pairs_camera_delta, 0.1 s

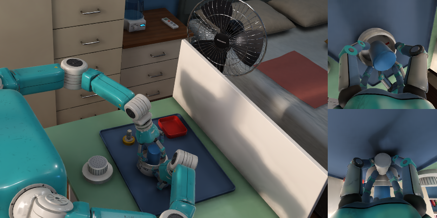R -5 247 1588, -33 36 87, -86 -50 -11, 32, tips 0 -23 123, 25 0 123, 0 22 122, -22 0 122. L -37 154 1606, 23 75 62, 65 -59 48, 73, tips 0 43 123, 43 0 123, 0 -44 123, -43 0 123. Base. Camera 2002, 12 -78 -62

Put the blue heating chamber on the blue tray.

R: position x=+1 y=+1 z=+1 rotation rx=-0.6 ry=+0.2 rz=-0.2 grip=-15 thumb thumb_x=+0 thumb_y=+20 thumb_z=-10 index index_x=-28 index_y=+0 index_z=-15 middle middle_x=+0 middle_y=-26 middle_z=-15 ring ring_x=+26 ring_y=+0 ring_z=-15 | L: position x=+1 y=+0 z=+1 grip=-10 thumb thumb_x=+0 thumb_y=-8 thumb_z=+0 index index_x=-9 index_y=+0 index_z=+0 middle middle_x=+0 middle_y=+9 middle_z=+0 ring ring_x=+9 ring_y=+0 ring_z=-1 | base forward=+0 left=+0 turn_left=+0.0
